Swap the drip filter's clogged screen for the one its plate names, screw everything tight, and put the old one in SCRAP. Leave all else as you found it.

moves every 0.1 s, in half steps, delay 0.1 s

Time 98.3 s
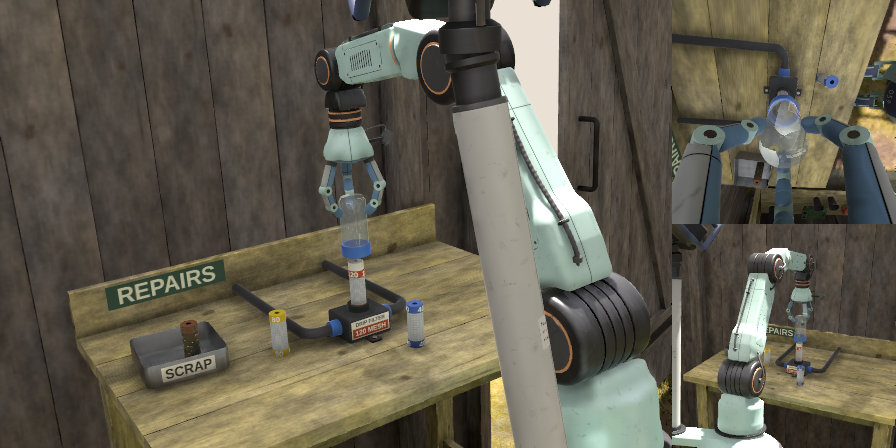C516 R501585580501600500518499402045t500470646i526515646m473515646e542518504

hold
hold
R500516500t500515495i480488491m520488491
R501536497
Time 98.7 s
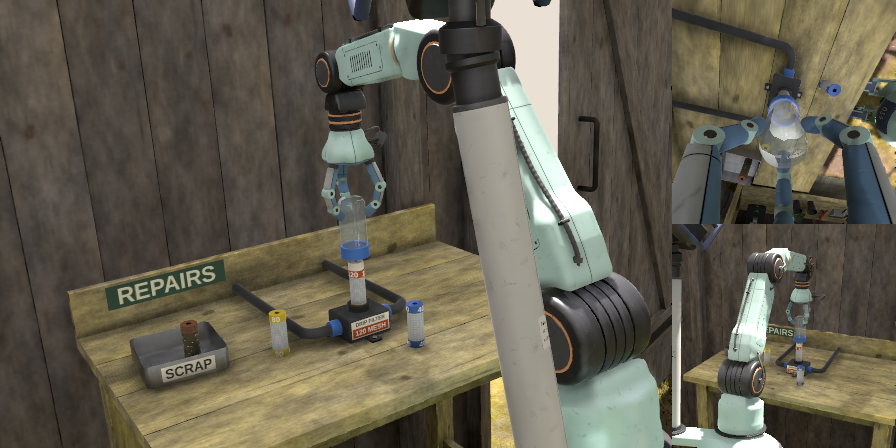C516 R500586580500600500527500404045t500470646i526515646m473515646e542518503

R501556497
R499568498
R500568500
R500560500
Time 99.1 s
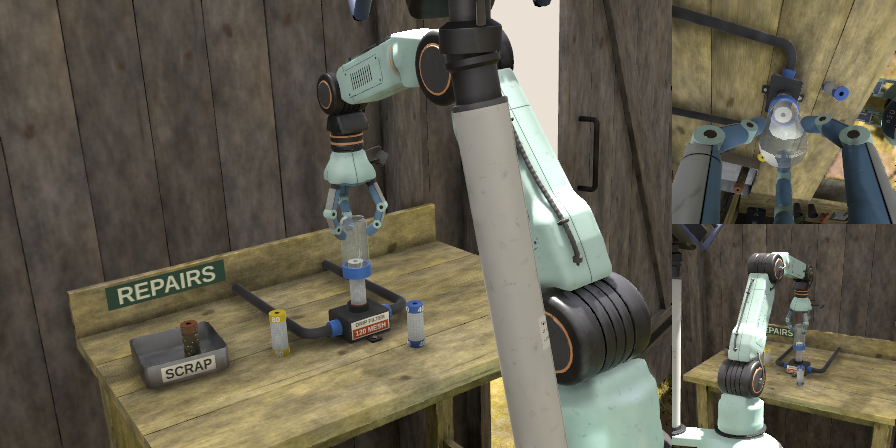C516 R500597579500600500526500404045t500469646i526514646m474515646e541519504

R502544499
R502528499
R500514500
R500504500
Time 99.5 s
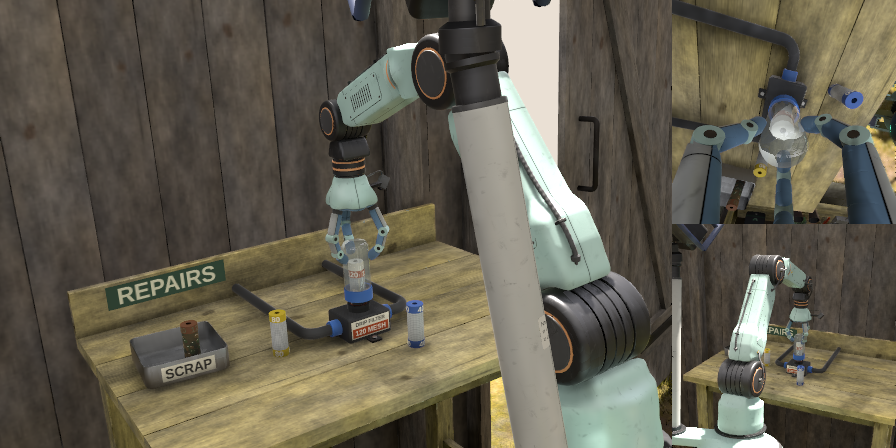C516 R501607579500600500526500404045t500469646i526514646m474515646e540520506

hold
hold
hold
R500502500
R500506500
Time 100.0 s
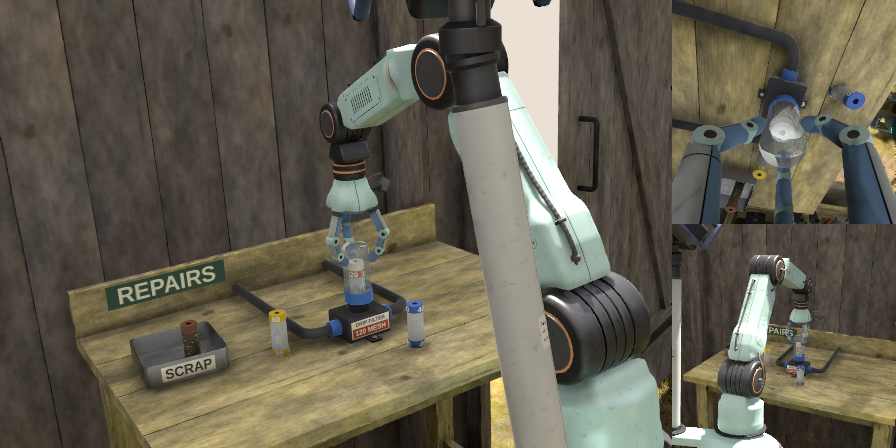C516 R501608579500600500526500404045t500469646i526514646m474515646e540520506

R500510500
R500510500
R500508500
R500508500
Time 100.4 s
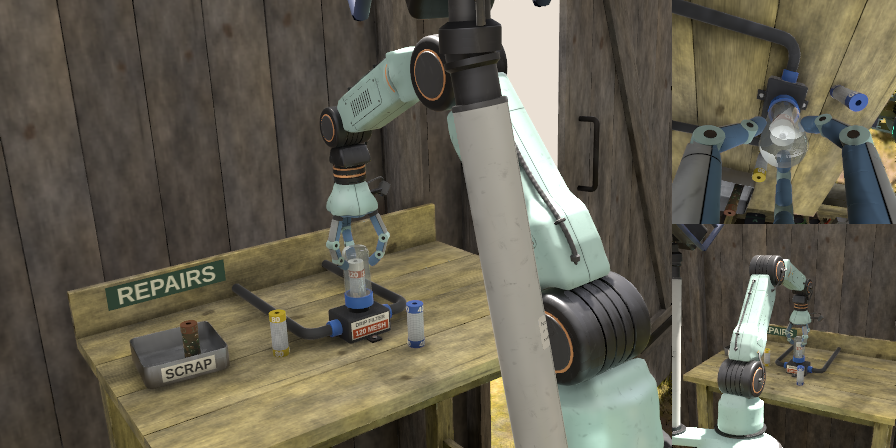C516 R501610579500600500526500404045t500469646i526514646m474515646e540520507

R500510500
R500510500
R500500500
hold
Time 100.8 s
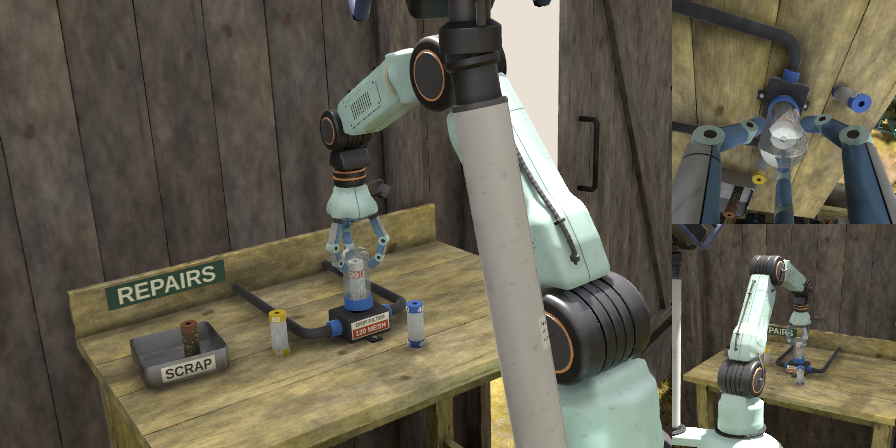C516 R500611579500600501526501404045t500469646i526514646m474515646e540520507

hold
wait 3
R502500499500546500500
R500500500500592500500i481489492m518488492
R500500500499608498500
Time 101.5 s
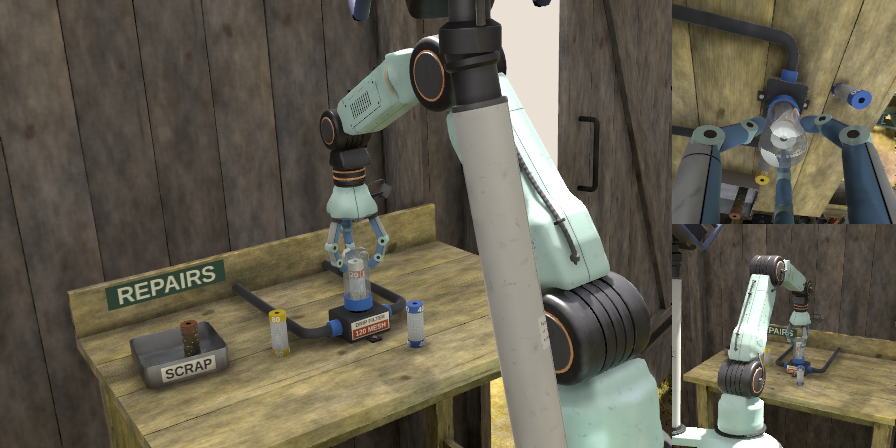C516 R500611579500600500513500401045t500469646i526514646m474515646e540520507

R500500500499610498500
R500502500500610500500t500514495i482490492m517489492
R502502499502612499500
R502500499501610497500
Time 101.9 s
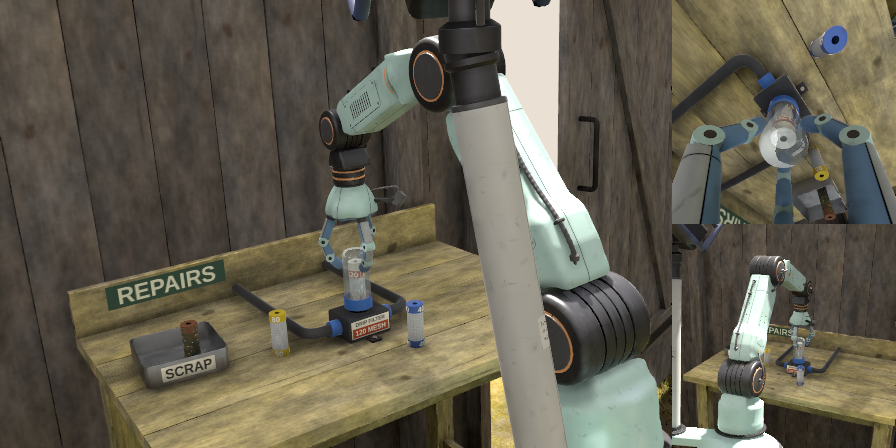C516 R500611579500600500436500423045t500469646i527514646m474515646e540521507

R500500500499612498500
R503502501500610500500i483490493m517489493
R502502499500610500500
R502502499500610500500
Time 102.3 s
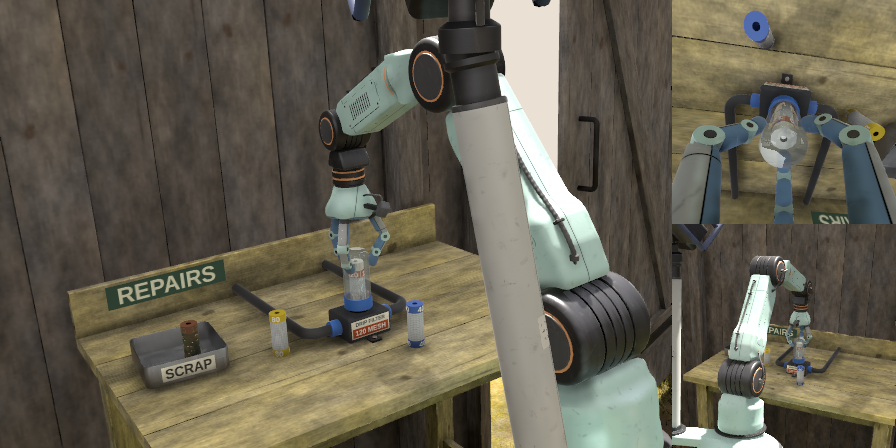C516 R500611580500600500400500496045t500470646i527514646m474515646e539521507

R502502499502612499500
R502502499501612497500
R502502499499610498500t500513496m515488493
R502502499500610500500
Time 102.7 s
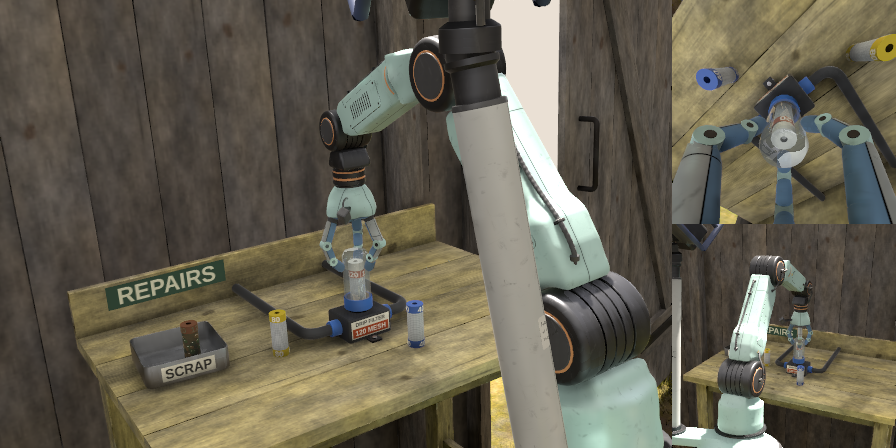C516 R500611580500600500430500571045t500470646i527514646m474515646e539521507

R502502499502612499500
R502502499502612499500
R502502499500612500500
R502502499500612500500
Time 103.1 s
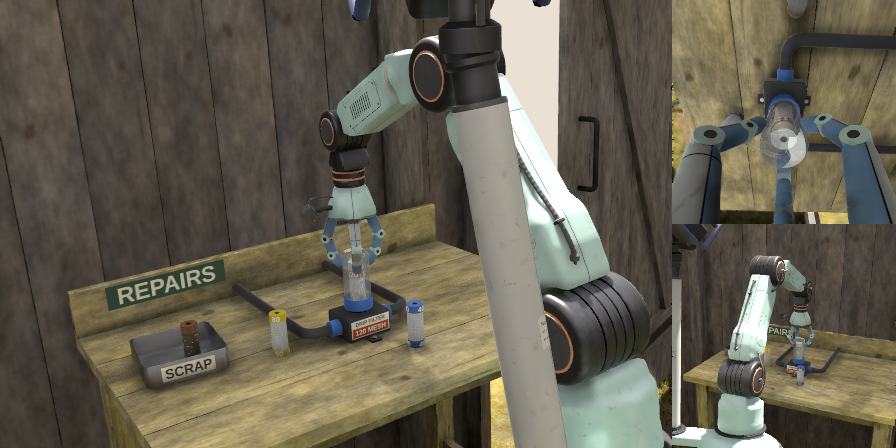C516 R500611580500600500505500600045t500469646i527514646m474515646e539521507

R502502499499610498500
R499502498499610498500
R499502498502610499500
R500502500502612499500
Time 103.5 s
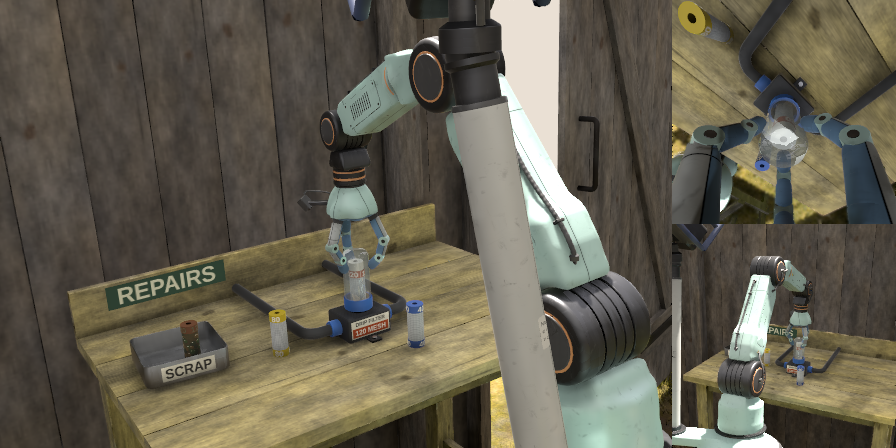C516 R500611580500600500577500563045t500469646i527514646m474515646e539521507

R500502500500612500500
R500502500499610498500
R500502500501610497500t500510497i486493495m512491495
R500502500501612497500t500504499i495498499m504497499
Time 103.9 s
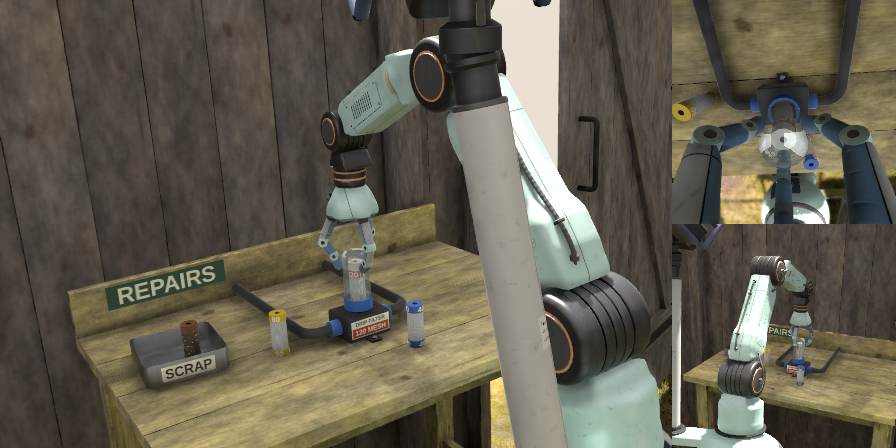C516 R500611580500600500599500485045t500469646i527514646m474515646e539521507

R500502500500602500500t500499500i501500500m499501500
R500502500500562500500t500497500i503501500m498502500
R500502500500510500500t500495500i504502500m496502500
R500502500500454500500t500493500i506505500m494503500
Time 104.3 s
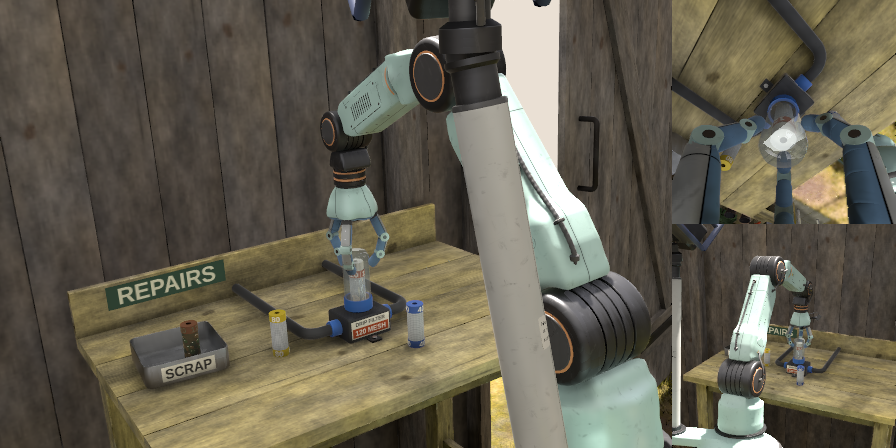C516 R500612580500600500567500426049t500467646i529514646m472516646e539521507

R500500500500412500500t500495500i504504500
R500500500500392500500t500498500
R500500500498390501500
R500500500498390501500
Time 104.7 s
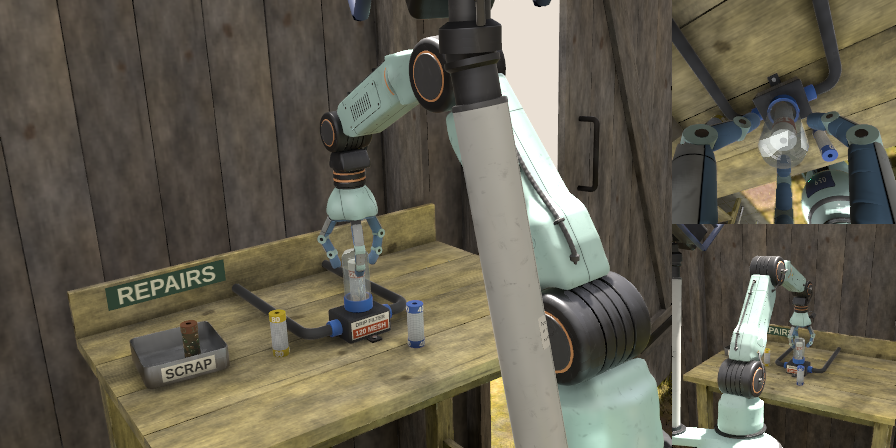C516 R500612580500600500596500472062t500461646i533519646m467519646e539521507

R500500500500390500500i500501500
R500500500500390500500
R500500500498390501500
R500500500498390501500
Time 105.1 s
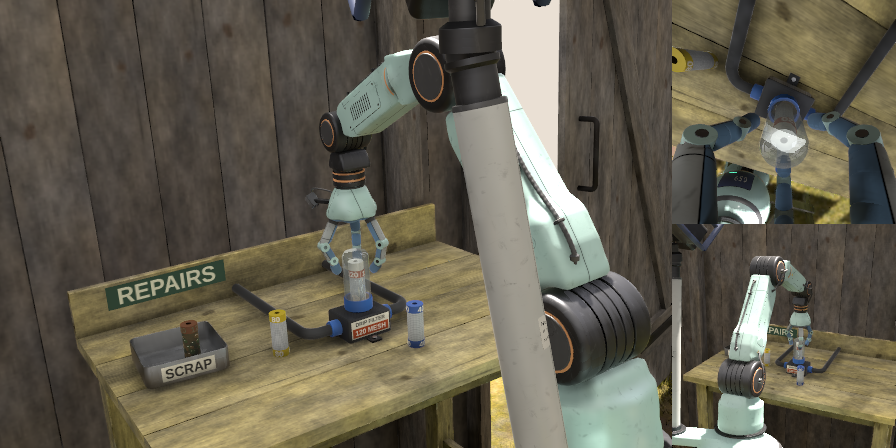C516 R500612579500600500586500552062t500461646i533519646m466519646e539521507

R500500500498390501500
R500498500498390501500
R500500500499390503500
R500500500501390502500
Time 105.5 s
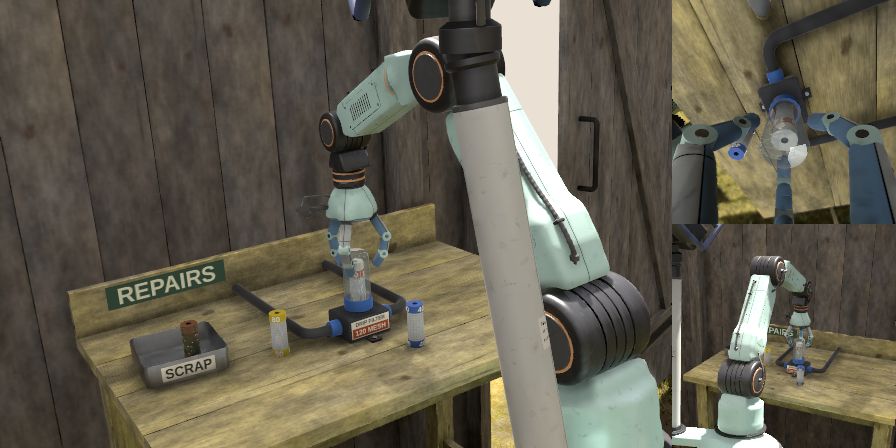C516 R500612579500600500520500598062t500461646i533520646m466519646e539521507

R500500500500390500500
R500500500500388500500
R500500500498390501500
R500500500498392501500
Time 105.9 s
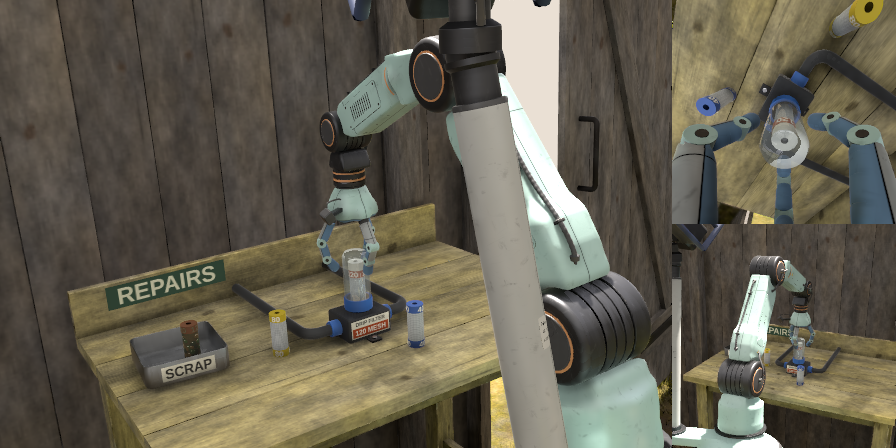C516 R500612579500600500440500580062t500461646i533520646m466519646e539521507

R500500500500388500500
R500500500500388500500
R500500500498392501500
R500500500498392501500
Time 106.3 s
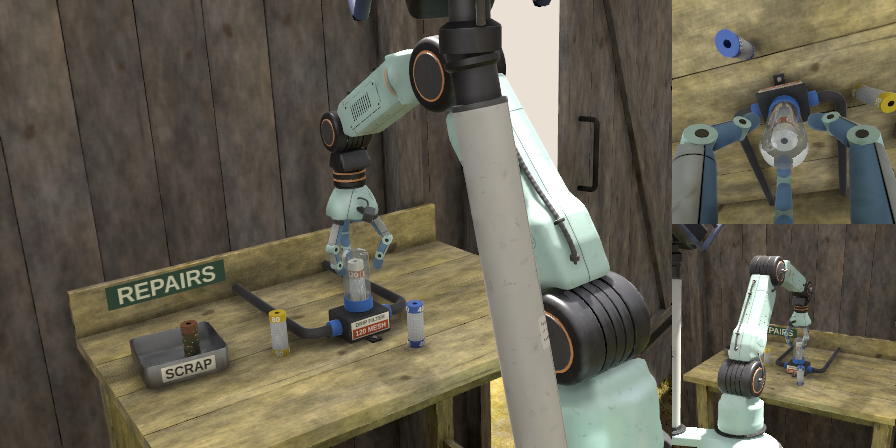C516 R500612579500600500400500510062t500461646i533520646m466519646e539521507

R500500500500390500500
R500500500500390500500
R500500500500392500500
R500500500498390501500
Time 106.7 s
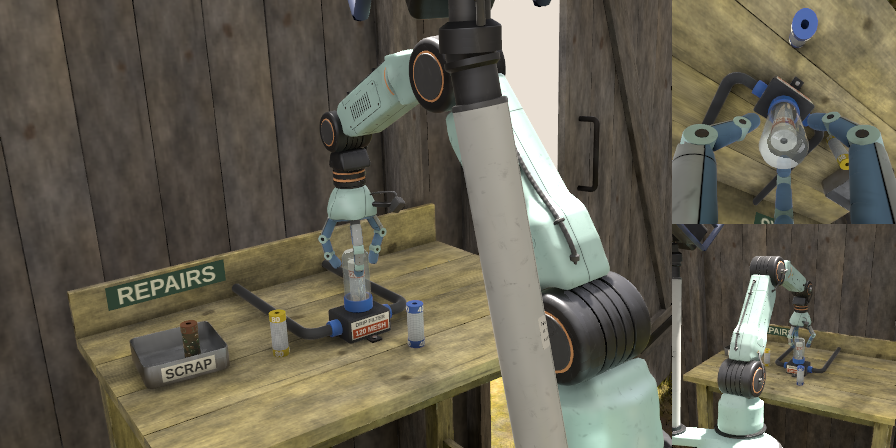C516 R500612579500600500425500433062t500461646i533520646m466519646e539521507

R500500500498390501500t500505500i496497500m504498500
R500500500501390502500t500511500i490494500m510495500
R500498500501398502500t500511500
R500498500500436500500t500501500i499499500m501500500
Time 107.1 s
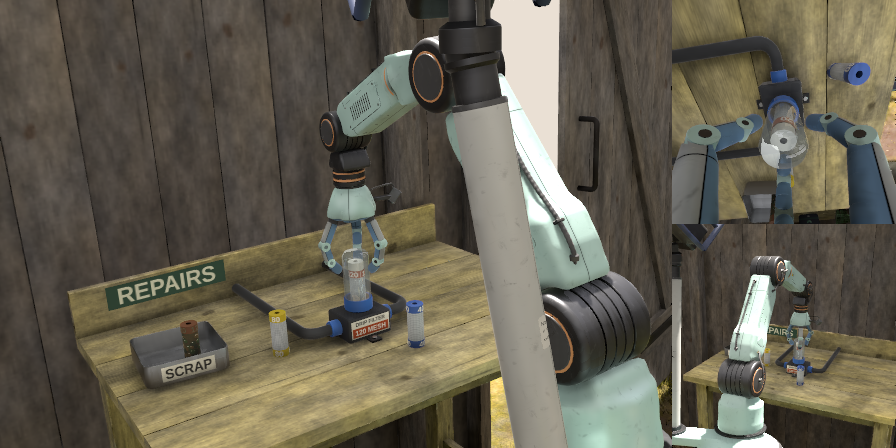C516 R500612580500600500498500400053t500466646i530517646m470517646e539521507

R500500500500478500500t500504498i496497498m505497498
R500500500500496500500t500510496i488493495m512493495
Rt500515495i482489492m518490493
R500500500500508500500
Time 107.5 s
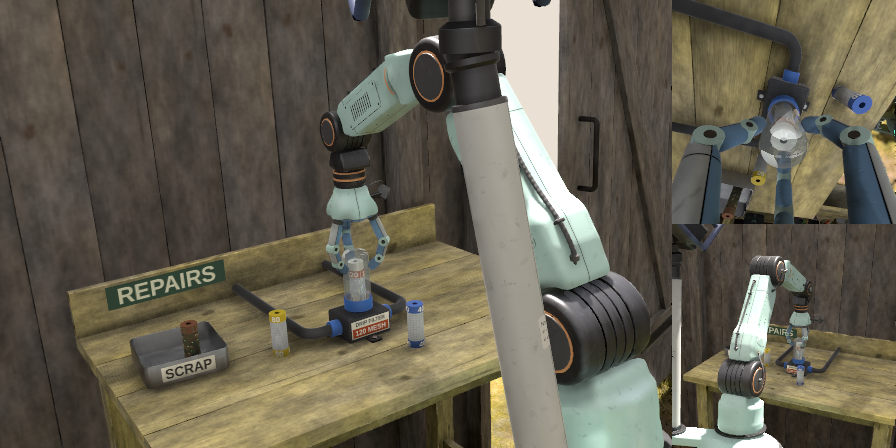C516 R500612580500600500527500404046t500469646i526515646m473515646e539521507

R500500500500546500500i484490493
R500500500500588500500
R500500500500608500500
R500500500499610498500m516490493
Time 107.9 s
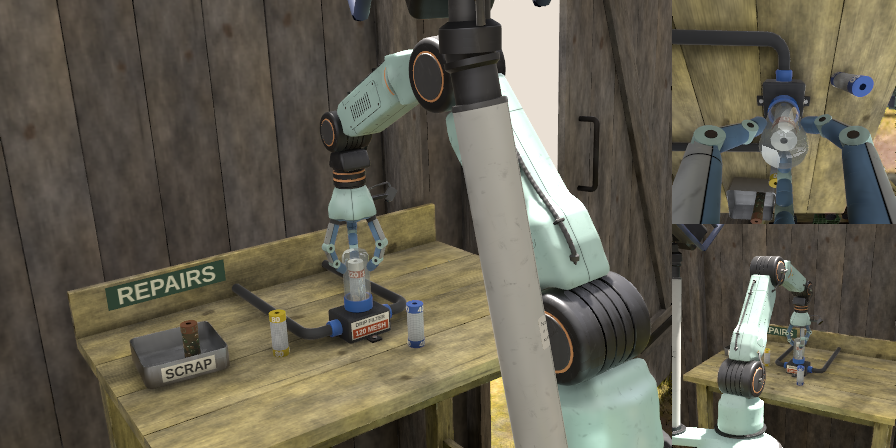C516 R500612580500600500493500400044t500470646i526515646m474516646e539521507

R500500500501610497500
R500500500502612499500
R502500499502612499500
R502500499500610500500
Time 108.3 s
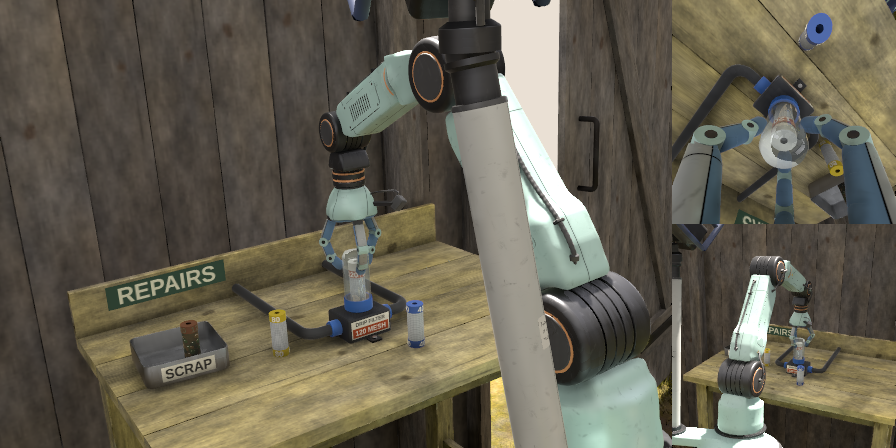C516 R500612580500600500421500438044t500470646i526515646m474516645e539521507

R500500500500612500500
R500500500500612500500
R500500500500612500500
R502500499501610497500m515489494
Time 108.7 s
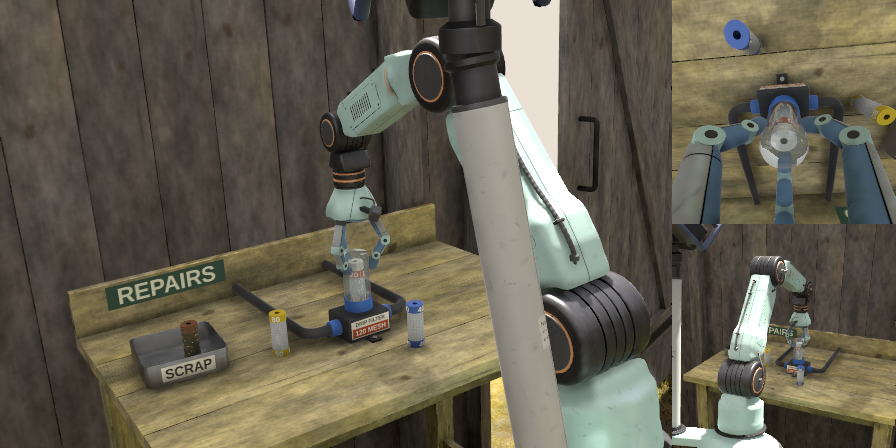C516 R500612580500600500401500517044t500470646i526515646m474516645e539521507

R502500499501612497500
R500500500500612500500
R502500499500612500500
R502500499502610499500
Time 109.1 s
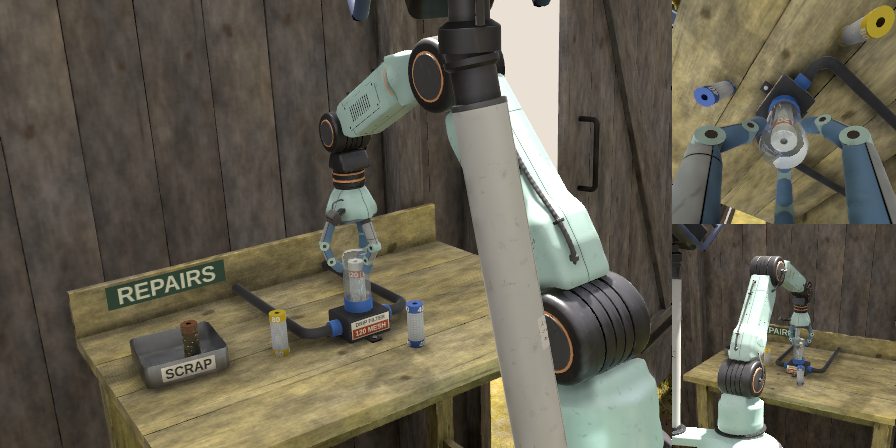C516 R500612580500600500446500584044t500470646i526515646m474515646e539521507

R502500499502610499500
R502500499500612500500
R502500499499612498500
R502500499499610498500
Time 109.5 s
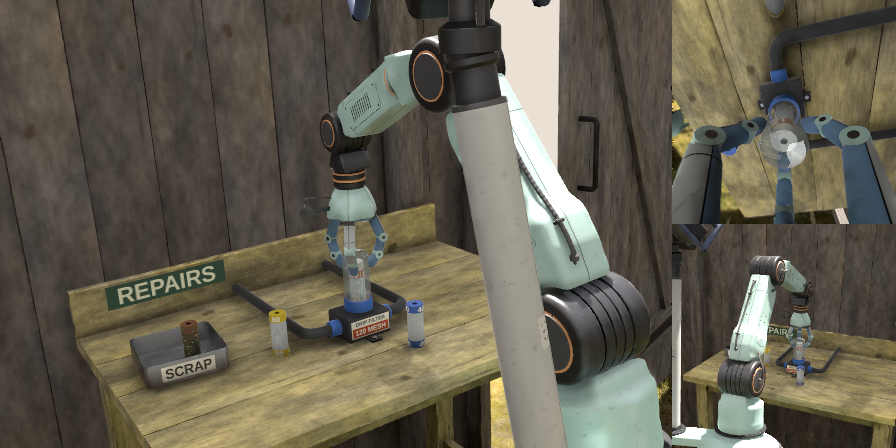C516 R500612580500600500526500596044t500470646i526515646m474515646e539521507

R502500499502610499500
R502500499502612499500
R500500500500612500500
R500500500500610500500
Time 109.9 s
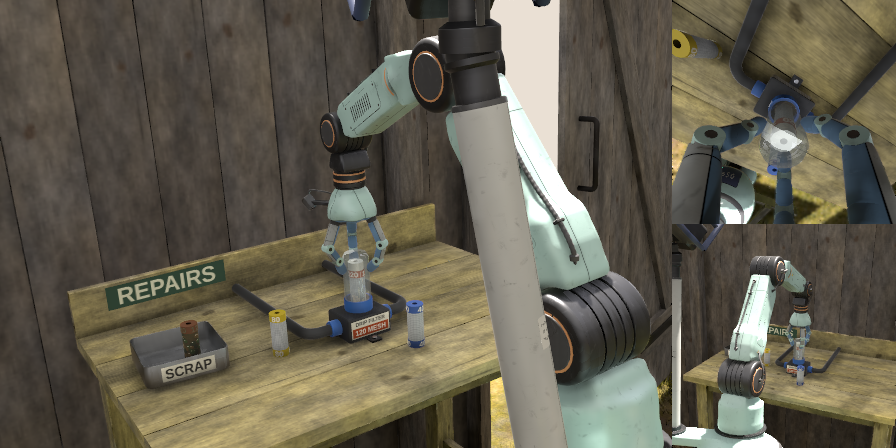C516 R500612580500600500589500545044t500470646i526514646m474515646e539521507

R502500499501612497500
R500500500501610497500t500510496i487493495m511492495
R500500500500610500500t500504499i495498499m504497499
R502500499500602500500t500499500i501500500m499501500
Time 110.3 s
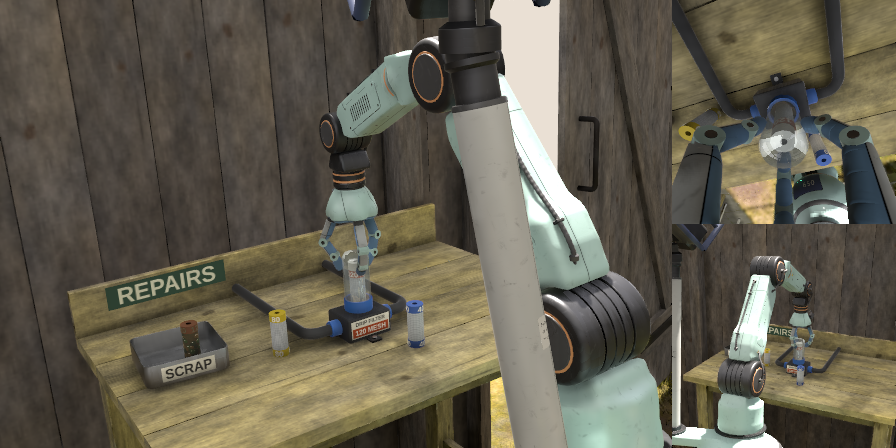C516 R500612580500600500593500464044t500470646i526515646m474515646e539521507

R500500500500562500500t500497500i503501500m498502500
R500500500500512500500t500496500i504503500m496502500
R500500500500454500500t500493500i506505500m494503500
R500500500500410500500t500495500
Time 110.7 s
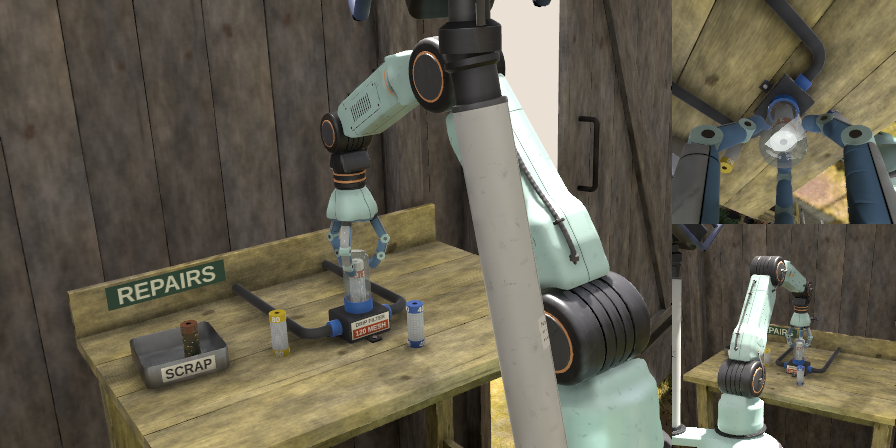C516 R500612580500600500568500427051t500466646i529516646m471517646e539521507

R500500500500392500500
R500500500500388500500
R500500500498390501500
R500500500498390501500
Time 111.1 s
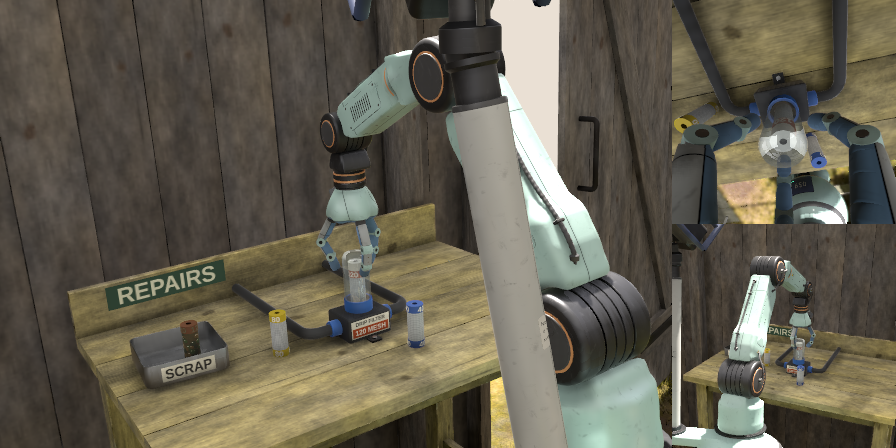C516 R500612580500600500600500492062t500461646i534520646m467519646e539521507

R500500500498388501500
R500500500500388500500
R500500500500388500500
R500500500498388501500
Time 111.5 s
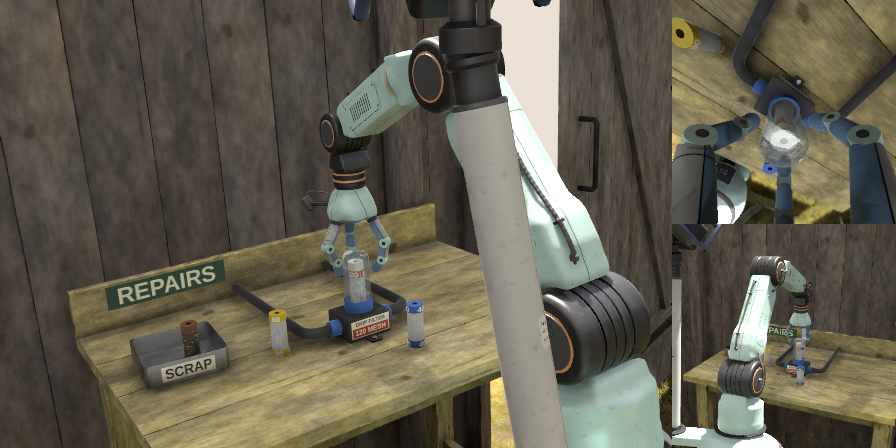C516 R500612580500600500573500568062t500461646i534520646m466520646e539521507

R500500500498388501500
R500500500498388501500
R500500500498388501500
R500500500498388501500
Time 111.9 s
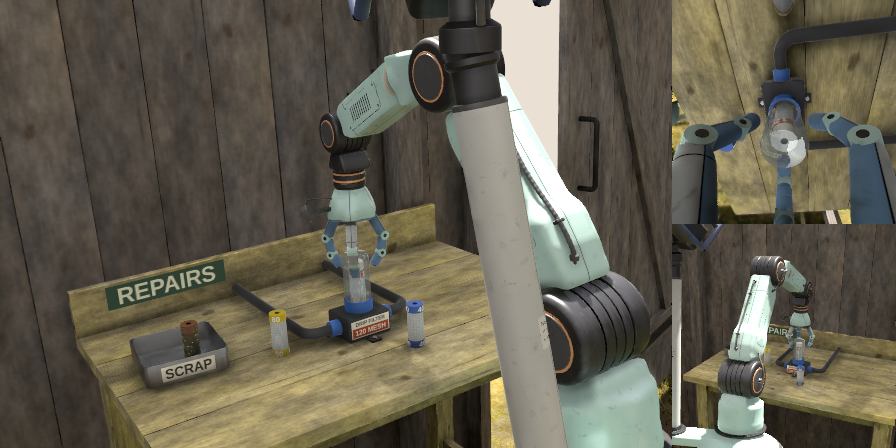C516 R500612580500600500498500600062t500461646i534520646m466520646e539521507

R500500500499388503500
R500500500501388502500t500505500i496497500m504497500
R500500500500390500500t500511500i490494500m510494500
R500500500500398500500t500511500
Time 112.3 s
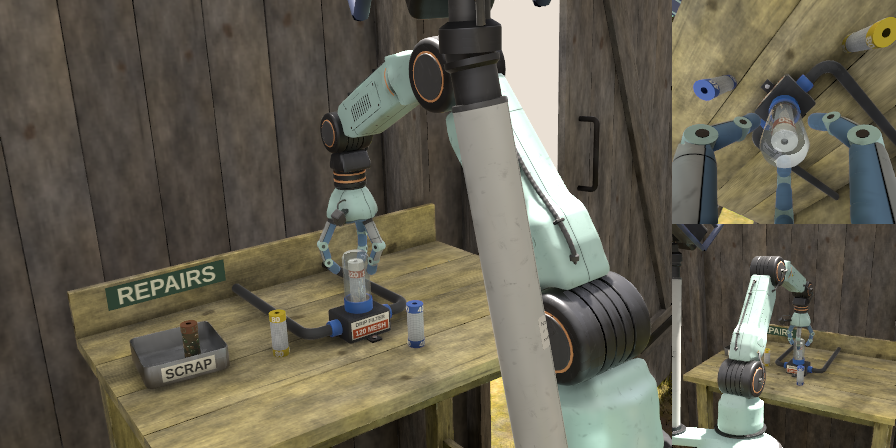C516 R500612580500600500424500565060t500462646i533519646m467519646e539521507

R500500500500436500500t500501500i499499500m501499500
Rt500504498i494496497m506497497
Rt500510496i487491494m514493494
Rt500514495i483489492m519490492
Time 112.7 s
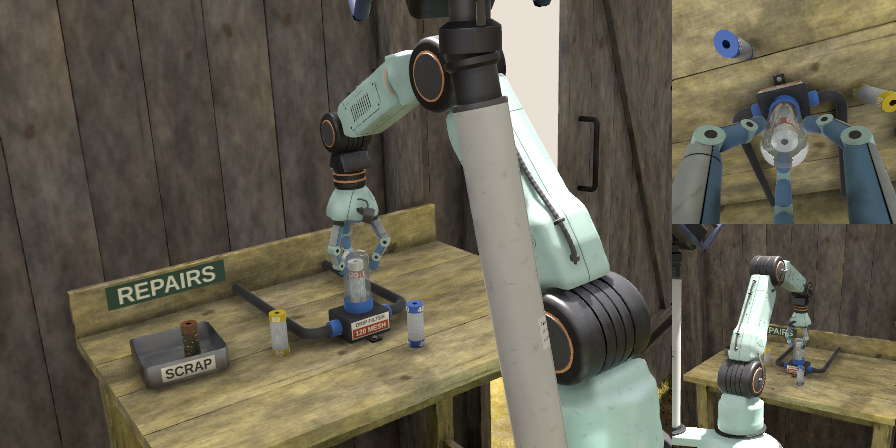C516 R500612579500600500402500521047t500469646i527516646m472515646e539521507

R500500500500506500500t500516494i480488491m522489491
R500500500500542500500t500525488i469482482m532483482
R500498500500580500500t500526487i467481480m533481480
R500498500500596500500
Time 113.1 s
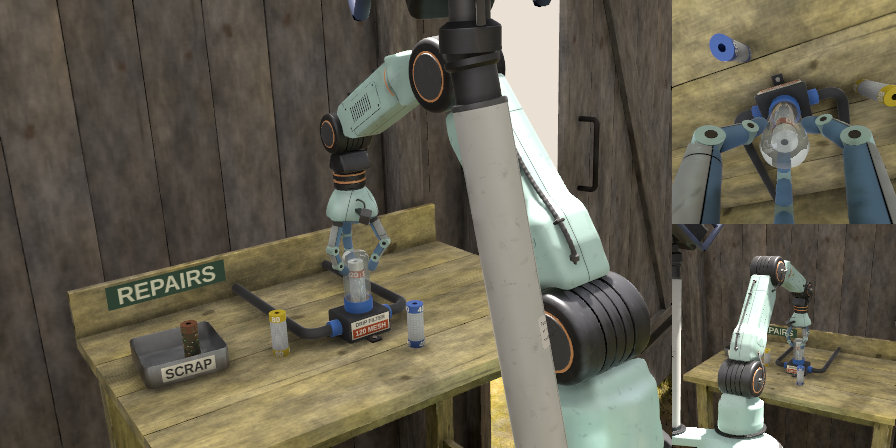C516 R500612580500600500406500534044t500471645i526515645m474515645e539521507

R500498500500600500500
R500498500500600500500
R500498500502600499500
R500498500502600499500
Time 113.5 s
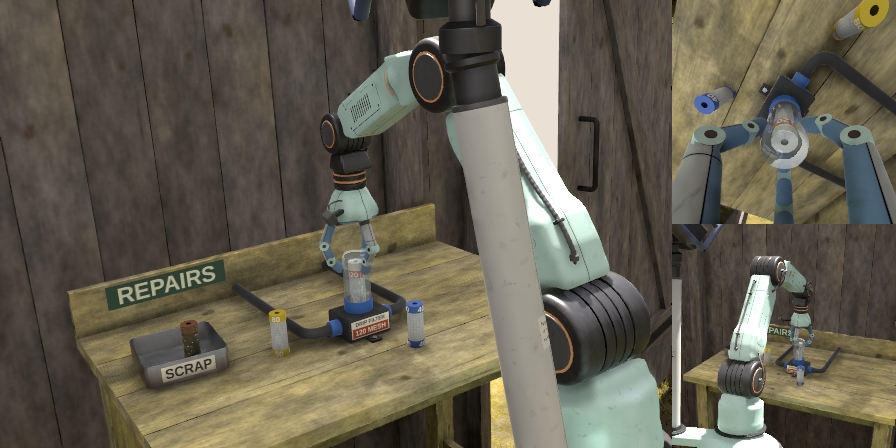C516 R500612579500600500454500589043t500471645i526515645m475515645e539521508

R500498500500602500500
R500498500500600500500
R500498500499602498500
R500498500501600497500
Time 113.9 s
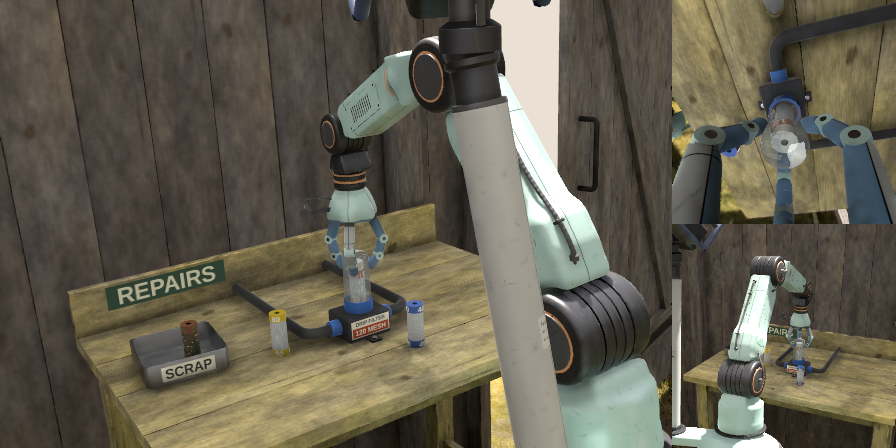C516 R500613579500600500527500596043t500471645i527515645m475515645e539521507

R501498502502600499500
R503498501502602499500
R503498501500602500500
R500498500500602500500t500526488i466483480
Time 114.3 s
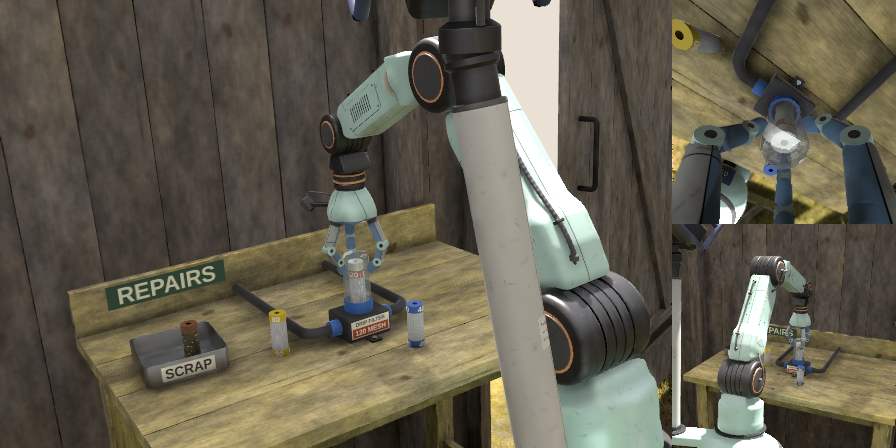C516 R500613579500600500585500552043t500471645i526514645m475515645e539521507

R501498502502600499500
R500500500500482500500
Ri463487480m529477481
Ri465483480
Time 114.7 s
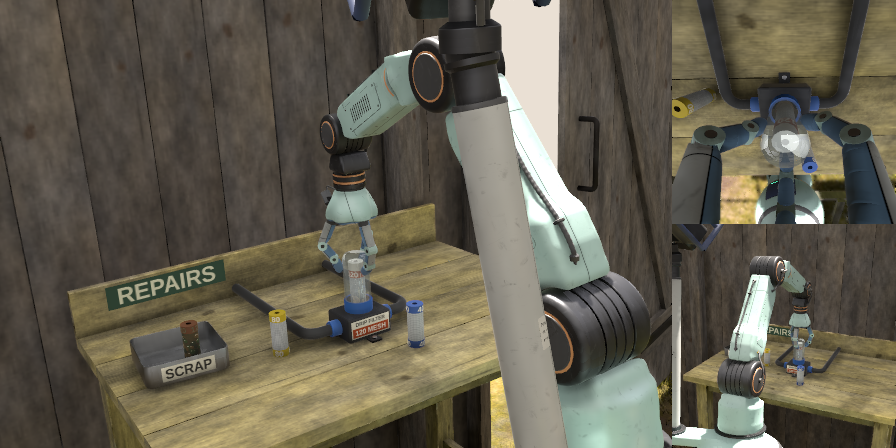C516 R500613579500600500599500514043t500471645i527515645m475515645e539521507

R501500497i469481481m534483480
hold
R501500497500502500500
R503500497500514500500i470480481m535483479
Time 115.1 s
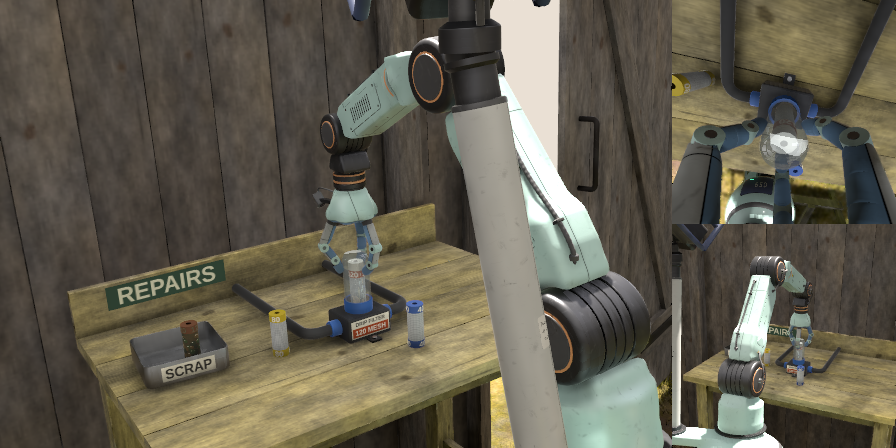C516 R500613580500600500597500523043t500471645i524516645m473513646e539521508

R504500499500524500500
R504500499500530500500
R502500499500532500500i467483481m532481480
R503500501499534498500i464485480
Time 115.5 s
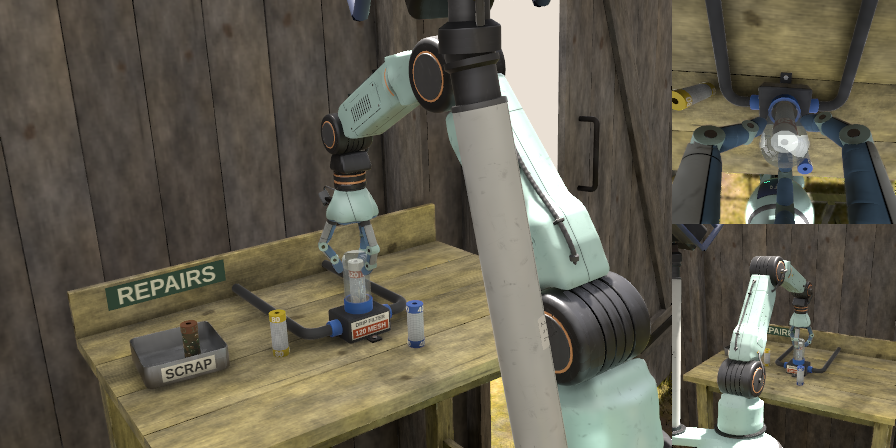C516 R500613579499600500600501505043t500471645i528512645m477516645e539521507

R503500501499534498500m529479481
R503500503500534500500i462488480m527477481
R504500505500534500500i460490479m524475481
R501500502500492500500i458493479m522473482
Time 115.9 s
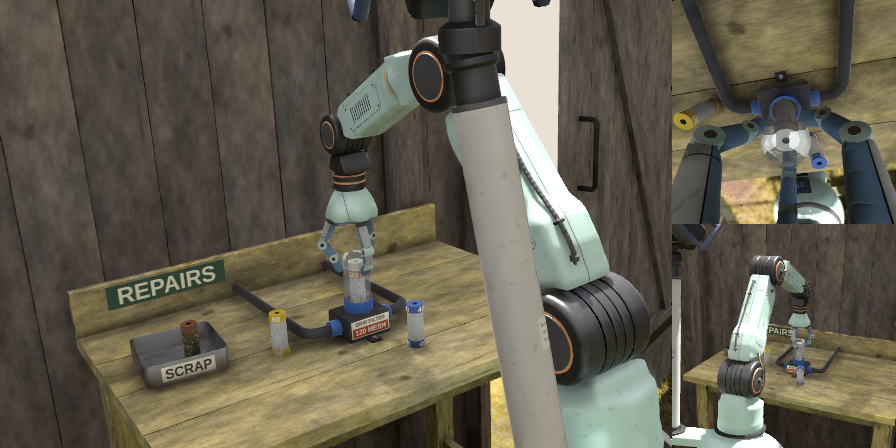C516 R500613579499600500599501483044t500471645i533508645m482520645e539521507

Ri456495479m520470482
hold
Ri457493478m522472481
hold
R503500503t500516494i471492489m517483490
R504500505t500503499i495499499m503496499
R504500507t500498500i501501500m499501500
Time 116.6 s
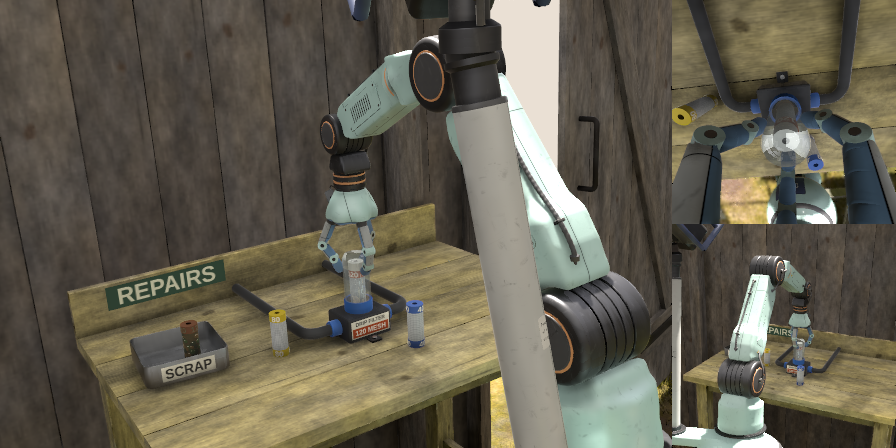C516 R500613579499600500600501491044t500471645i531510646m479518645e539521507

Rt500497500i503503500m497502500
R502494506t500493500i506506500m491504500
R501478502t500479500i515513501m477509500
R500456500t500480500i512512500m478508500
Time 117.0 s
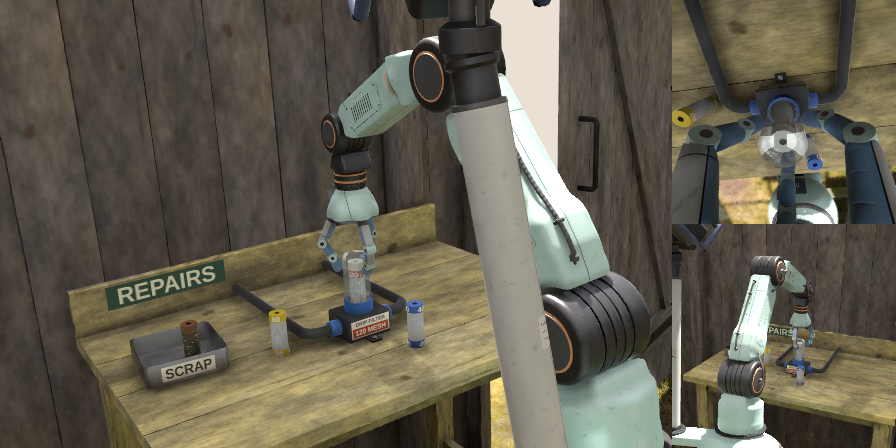C516 R501612580499600500599501489054t500465646i534513646m475521646e540521507

R500430500t500488500i508509500m486504500
R498418501
R498422501499500498500
R500438500i500502500
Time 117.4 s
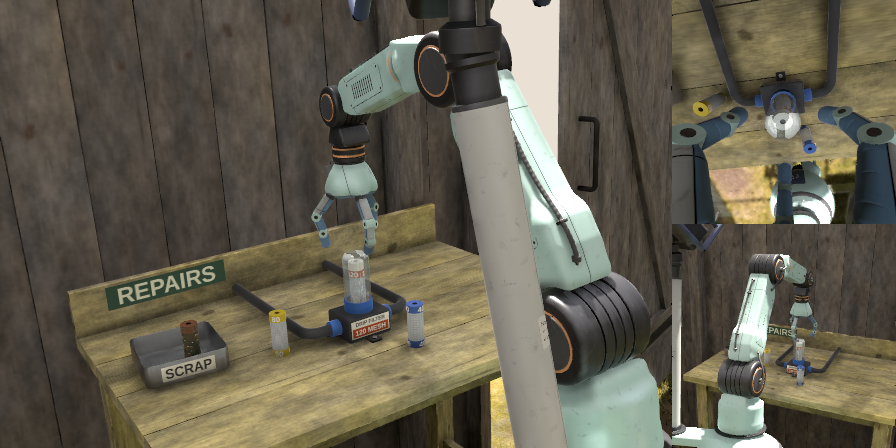C516 R501598580499600500599501489090t500447646i546525646m455527646e541519505

R500456500
R500472500
hold
R500498500
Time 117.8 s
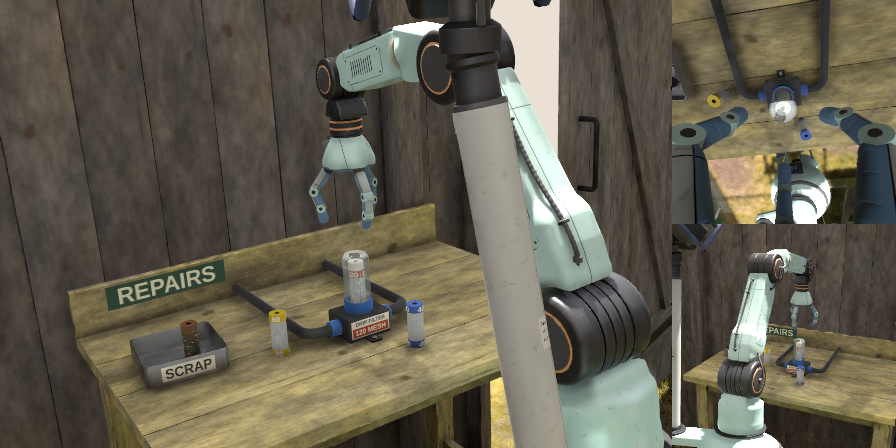C516 R501588580500600500599500489090t500447646i546526646m455527646e542518504

Rm500499500
hold
hold
hold
